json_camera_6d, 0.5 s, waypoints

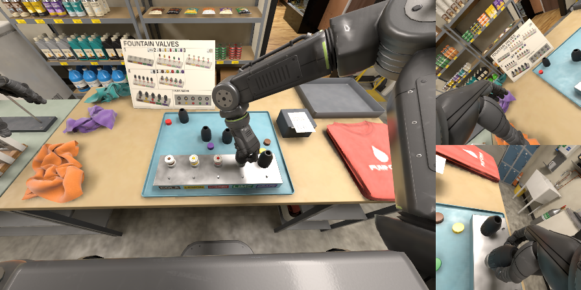R 82 22 495, -13 51 85, 69 66 -29, 38, tips 12 14 105, 20 65 105, 5 65 105, -9 36 47, -18 35 43. L -409 -64 323, 0 60 80, 3 80 -60, 81, tips 13 10 103, 18 -89 104, 3 -89 105, -11 -90 102, -24 -88 86. Base. Head -1 53. Camera 528, 0 -60 -80
{"right": {"position": [0.082, 0.022, 0.495], "rotation": [0.709, -0.552, 0.439, 0.694, 0.658, -0.293], "gripper": 0.038, "thumb": [0.012, 0.014, 0.105], "index": [0.020, 0.065, 0.105], "middle": [0.005, 0.065, 0.105], "ring": [-0.009, 0.036, 0.047], "little": [-0.018, 0.035, 0.043]}, "left": {"position": [-0.409, -0.064, 0.323], "rotation": [1.000, -0.021, 0.014, 0.025, 0.798, -0.602], "gripper": 0.081, "thumb": [0.013, 0.010, 0.103], "index": [0.018, -0.089, 0.104], "middle": [0.003, -0.089, 0.105], "ring": [-0.011, -0.090, 0.102], "little": [-0.024, -0.088, 0.086]}, "base": [0.000, 0.000, 0.000], "head": [-0.024, 0.924]}

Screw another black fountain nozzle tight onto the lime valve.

{"right": {"position": [0.082, 0.041, 0.520], "rotation": [0.709, -0.553, 0.438, 0.694, 0.659, -0.291], "gripper": 0.023, "thumb": [0.013, 0.023, 0.103], "index": [0.019, 0.060, 0.105], "middle": [0.005, 0.059, 0.104], "ring": [-0.008, 0.036, 0.047], "little": [-0.018, 0.035, 0.043]}, "left": {"position": [-0.409, -0.064, 0.323], "rotation": [1.000, -0.021, 0.014, 0.025, 0.799, -0.601], "gripper": 0.081, "thumb": [0.013, 0.010, 0.103], "index": [0.018, -0.089, 0.104], "middle": [0.003, -0.089, 0.105], "ring": [-0.011, -0.090, 0.102], "little": [-0.024, -0.088, 0.086]}, "base": [0.000, 0.000, 0.000], "head": [-0.016, 0.921]}
